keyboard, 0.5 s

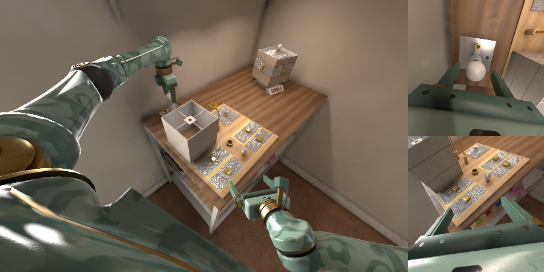R 148 472 189, -14 57 81, 99 0 17, 110. L -166 435 608, 0 100 1, 59 1 -81, 70. Base. Camera 571, 0 77 63, 100 0 0

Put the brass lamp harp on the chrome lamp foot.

L> d52 r59 s24 k1 e9 j3 x3
